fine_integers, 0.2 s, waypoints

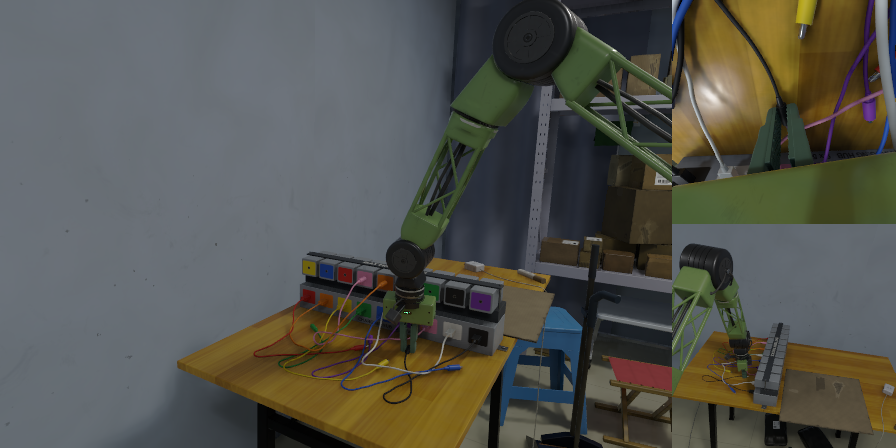R 825 -147 -1, 2 -11 -99, 97 23 0, 10. Base. Camera 457 751 472, 53 -83 -18, -84 -54 1
82510,-14704,-57,18984,23924,-1082,1019,0,0,0

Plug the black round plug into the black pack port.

82209,-13505,443,19090,23844,-1088,33,-2,-12,-4
